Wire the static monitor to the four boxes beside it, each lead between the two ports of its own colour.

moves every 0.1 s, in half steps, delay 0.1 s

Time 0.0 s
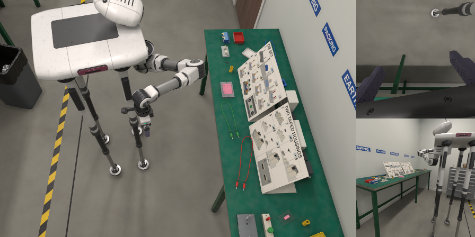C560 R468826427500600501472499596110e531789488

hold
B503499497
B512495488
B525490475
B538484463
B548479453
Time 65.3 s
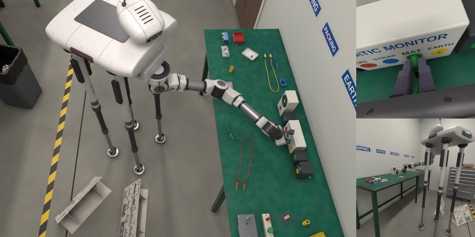C560 R671891438568574504506500400011e569847501

R497500500500500500515
R499500502
hold
hold
hold
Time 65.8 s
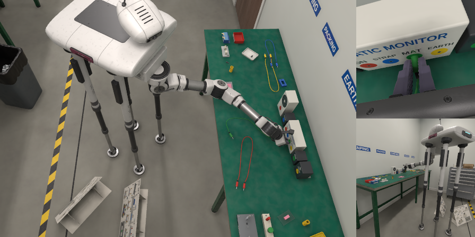C560 R671891438568573504506500400022e569847501

R500500500
R500500500
R490494499500502500500
R477484502500504500500
R459474505500512500500
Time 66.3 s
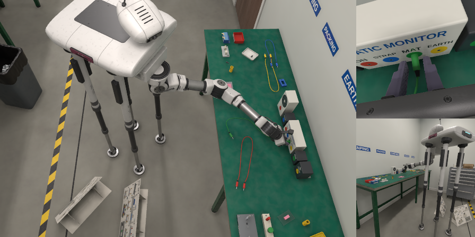C560 R669890438568573503505500400026e569847504

R444468507500518500500
R427468512500528500500
R415470517500534500500
R408474522500540500500
R404478523500542500500
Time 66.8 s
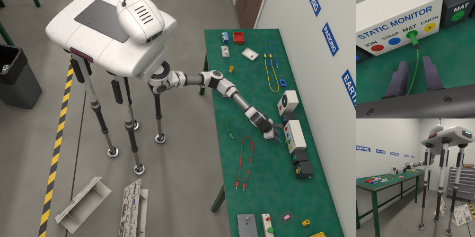C560 R653883441568573489484500401026e565849520

R404482526502542501500
R403486528502540501500
R403488528500540500500e443502588
R402490529500542500500
R402494532500542500500
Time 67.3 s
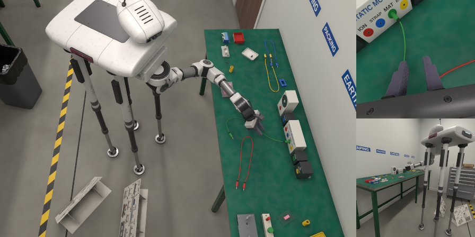C560 R629878448560572466451500413026e552852543

R403498533500542500500
R401502534499542502500
R401504534499542502500
R401510534500542500500
R405514535500540500500
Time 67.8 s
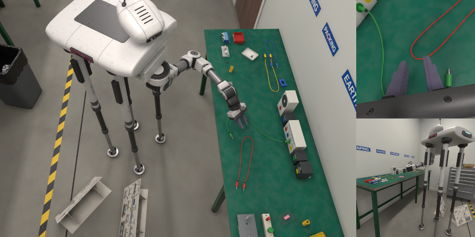C560 R602878457543572446421501438026e530852565

R416520531500534503500
R432524524500526503500
R455526516500518500500
R474522509500510500500
R489512504
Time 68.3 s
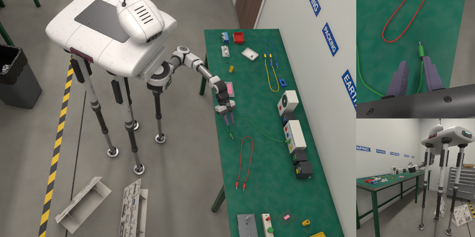C560 R587883462532572438411501455026e516854572

hold
hold
hold
R502506494
R504514485
R511526472500502500500
